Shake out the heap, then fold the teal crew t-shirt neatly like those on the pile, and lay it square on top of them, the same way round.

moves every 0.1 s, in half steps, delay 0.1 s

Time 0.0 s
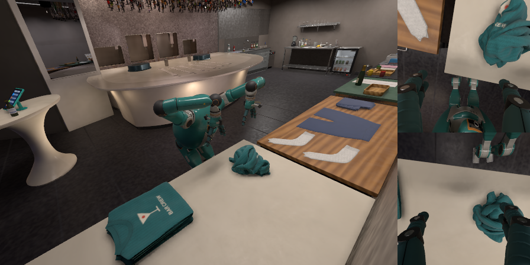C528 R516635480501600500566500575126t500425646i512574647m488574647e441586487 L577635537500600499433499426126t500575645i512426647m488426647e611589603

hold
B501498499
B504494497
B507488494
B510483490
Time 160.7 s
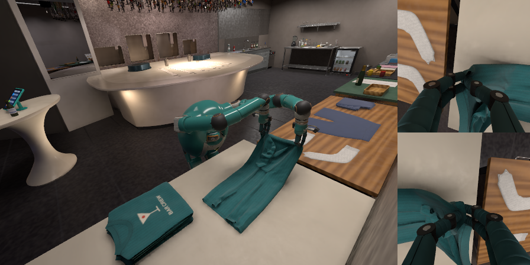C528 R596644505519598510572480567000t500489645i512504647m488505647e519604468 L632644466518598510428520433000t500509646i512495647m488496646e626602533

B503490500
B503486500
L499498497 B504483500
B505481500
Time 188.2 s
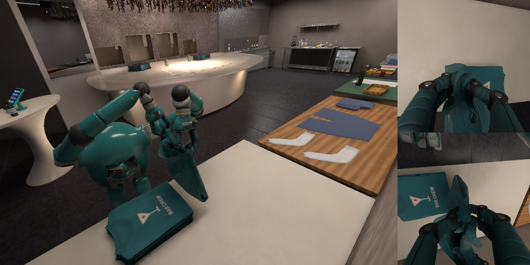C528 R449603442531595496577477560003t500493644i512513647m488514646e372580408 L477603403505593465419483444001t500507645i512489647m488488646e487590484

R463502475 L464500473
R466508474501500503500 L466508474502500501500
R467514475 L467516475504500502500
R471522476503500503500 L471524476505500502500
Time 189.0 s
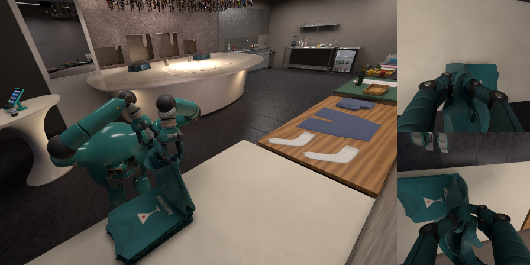C528 R435611432528596498578479559003t500493644i512513647m488514646e362585392 L464611392503595469420484443001t500507645i512489647m488488646e484590473

R476532481 L476534481504500500500
R476532481502498505500 L476532481504500500500
R477532479 L477530479504500500500
R477532479500500504500 L475532478504500500500e488500477
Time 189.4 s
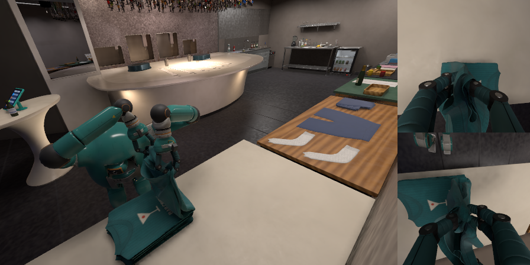C528 R430618427525597500578480560003t500493644i512513647m488514646e359590385 L459618388504596472420487442001t500507645i512489647m488488646e482592467

R475532478503500503500 L475532478504500500500
R474532480503500503500 L476530481504500500500
R476532481502500505500 L476532481504500500500
R478530481 L476534481504500500500
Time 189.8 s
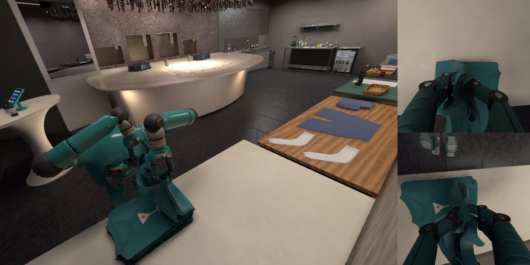C528 R424625423523597501578481559003t500493644i512513647m488514646e354595380 L453625384504597476419489442001t500507645i512489647m488488646e479592462

R476532481501500503500 L477532479504500500500
R476532481501500503500 L477532479504500500500
R476534481502500505500e478518481 L474532480504500500500
R477532479502500505500e473514482 L476532481504500500500
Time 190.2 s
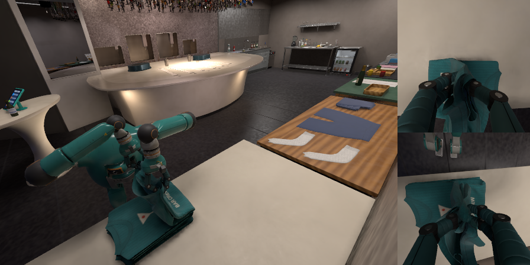C528 R419632419521598502579482559003t500493644i512513647m488514646e349600375 L448632379504598480419491441001t500507645i512489647m488488646e476595456

R476532481 L478534480506500501500
R476532481501500503500 L477534479506500501500
R477534479503500503500 L476534481504500500500
R478534481503500503500 L476532481504500500500
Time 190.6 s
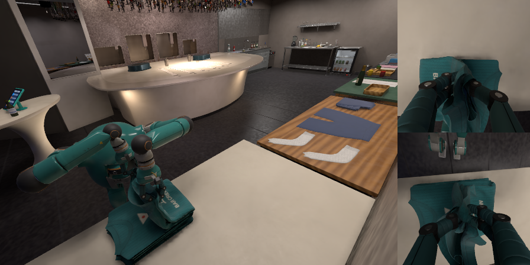C528 R414640414518598503579484559003t500493644i512513647m488514646e344604371 L443640375504599484420494441001t500507645i512489647m488488646e472598449

R478534481502500505500 L478532481504500500500
R476534481 L476534481505500498500
R476532481501500503500 L478534480505500498500
R478534481501500503500 L478534480504500500500
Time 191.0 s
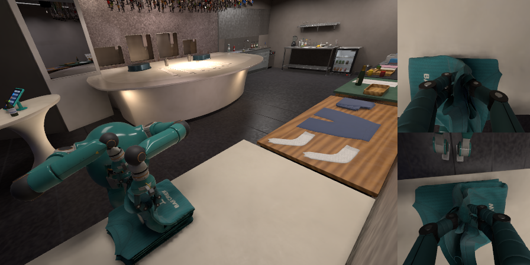C528 R409647410515599505579485559003t500493644i512513646m488514646e338609368 L437647371505599488420497441001t500507644i512489647m488488646e467601443

R478534481503500503500 L478534481504500500500
R478534481 L476534481504500500500
R478534481501500503500 L476534481504500500500
R478534481500498504500 L476536481506500501500
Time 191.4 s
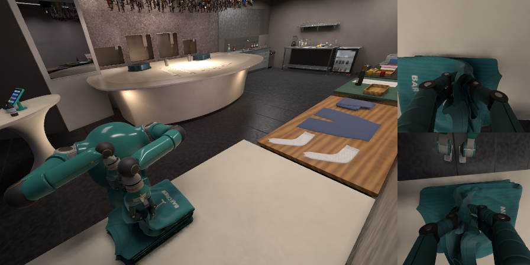C528 R404655406514599506580485559003t500493644i512513646m488514646e332614365 L432654367505600492420499441001t500507644i512489647m488488646e462604437

R478534481 L478536481507498499500
R478536481501498503500 L478534481505498498500
R477534483 L478534481505498498500
R477534483501498503500 L478534481505498498500
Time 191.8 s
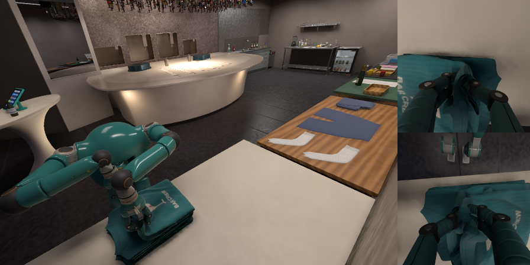C528 R399662402511599507579487560003t500493644i512513646m488514646e326619363 L427662363506600496420503440001t500507644i512489647m488488646e455609431

R478534481 L478534481504498500500
R482528486 L482526486504500500500
R489518491 L489518491503500499500
R495508496499500502500e494496499 L493508495
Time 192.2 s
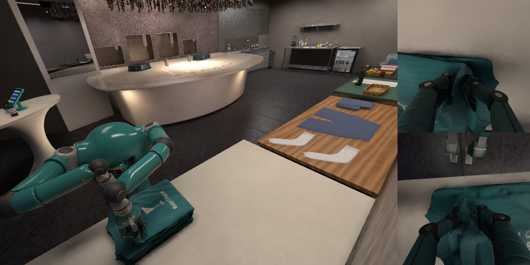C528 R394669398510599507579487560003t500493644i512513646m488514646e321623363 L423668359507600501421506439001t500507644i512489647m488488646e449613427

R498502499
L500500500
hold
hold
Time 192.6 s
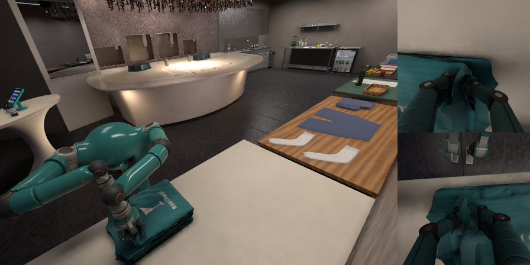C528 R394669398510599507579488560003t500493644i512513646m488514646e321622363 L423669359507600501421506439001t500507644i512489647m488488646e448613427

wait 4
R498502499504500495500 L498502499502500495500
R495506496508500491500 L497504497503500488500
R492508494513500486500 L493506495502500481500
R493510495514500482500 L493508495502500475500
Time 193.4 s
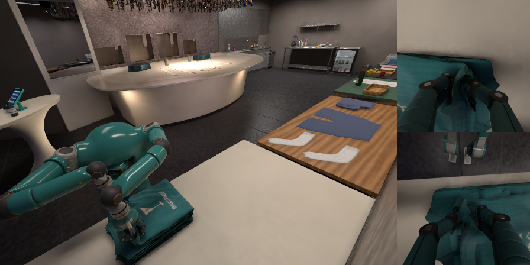C528 R394670398514598511578482560003t500493644i512513646m488514646e316624362 L422670358513599502421511439001t500507644i512489647m488488646e444613426

R493510497514500482500 L492510494503500473500
R491510496514500482500 L492510494503500473500
R491512496515500480500 L492510494503500473500
R491512496515500480500 L493510495502500475500
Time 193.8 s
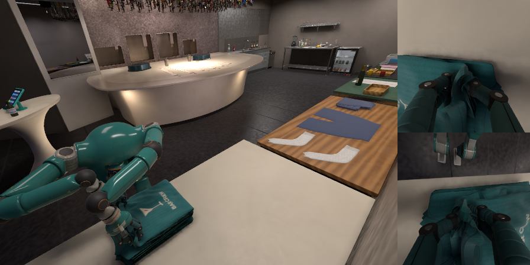C528 R392672397528594522574465557003t500493644i512513647m488514646e304630363 L421672357532595504425528440001t500506644i512489647m488488646e433614422

R493508495513500486500 L495508498503500479500
R497506497508500491500t500523486m500481492 L496506498502500486500t500477486i500523489m500519491
Rt500514491i500486493m500487494 Lt500486491i500515492m500513494
R499504502t500497499i500499498m500499499 L501502498499500497500t500503498i500500497m500500498
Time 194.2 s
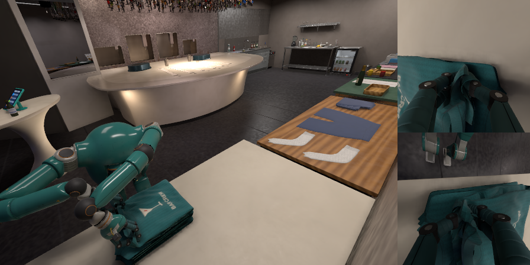C528 R391673396537588529570453554003t500493644i512513647m488514646e297632364 L420673357545589505430539440001t500506644i512488647m488488646e426616421

Rt500484501i500508499m500507500 L501502498t500516501i500490499m500490500
R500502500t500483502i500510500m500509501 Lt500518502i500488500m500489501
Rt500484502i500510501m500510501 Lt500517502i500488501m500488501
Rt500491501i500505501m500505501 Lt500507501i500495501m500495501
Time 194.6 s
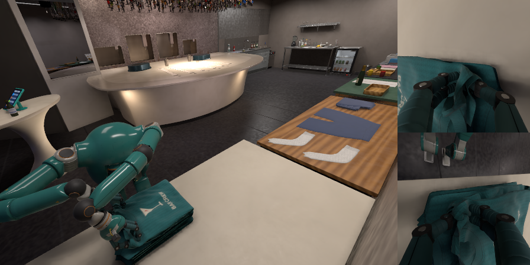C528 R391674396537588529570453554023t500480645i512521646m488521646e297632364 L420673357545589505430539440025t500521645i512480646m488479646e426616421

Rt500492501i500501500m500501500 Lt500501500
hold
Ri500499500 L500500500t500494499i500504499m500504499
Rt500494502 Lt500490497i500508498m500508498
Rt500493502
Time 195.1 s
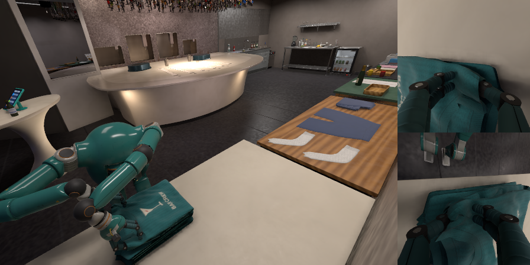C528 R391673397537588529570453554029t500477644i512523646m488523647e297632364 L421674357545589505430539440028t500522645i512478646m488478646e426616421

Lt500496499i500504499m500504499
Lt500500501i500501500m500501500
Lt500502502i500499501m500499501
R492504494t500493502 L494500493497502501500t500502501
R486502487 L486500487495502502500t500502501
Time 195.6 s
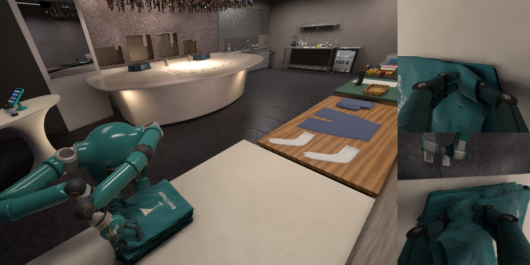C528 R391673397537588529570453554030t500477645i512523647m488523647e297632364 L420673357545589505430539440019t500518644i512483646m488482646e426616421

R476498481 L476496481491502505500
R469494476t500493502 L471490476487502505500
R467488475t500494502 L469484480483504508500
R469480476498500504500 L471478487482504512500
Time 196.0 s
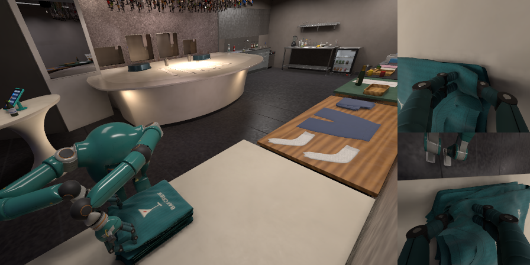C528 R386672392537588529570453554034t500472646i512523647m488523647e290630366 L415672352542591497428531438021t500519645i512482646m488481646e424614421

R474470480494500508500t500501500 L478470495481504513500
R480464485491500511500t500505499 L482466501482504516500t500501500e545462513
R483462488491500511500t500506498 L484462506484504517500t500503501i500497501m500498501e546462516
R483460490491500511500 L485460509486504516500t500505501i500495501m500496501e544466519
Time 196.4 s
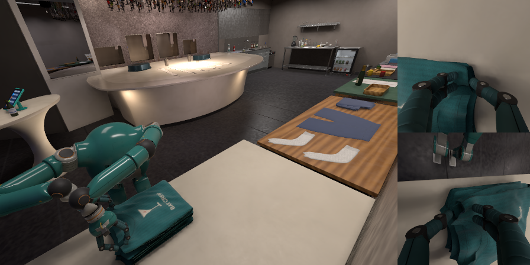C528 R380666388531592525573460556033t500473647i512523647m488523647e289625367 L410665351532593483423515438021t500520645i512482646m488481646e433607424

R483460490493500510500 L487460510490504513500t500504500e533474515
R483460490494500508500 L492462509496502509500i500497500m500497500e517476512
R481462489496500505500 L493464510501500507500
R479462488496500505500 L494462513502500505500
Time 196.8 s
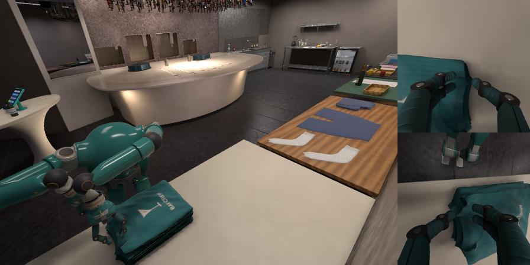C528 R376657386525595520575468557030t500476645i512523647m488523647e289620368 L407657353523594477421505439029t500524645i512478647m488478647e438601427

R478462490496500505500 L497460516501500507500
R481462489496500505500 L501462518501500507500
R481462489498500505500e495476507 L503464519502502505500
R479462488498500505500 L502462521502502505500
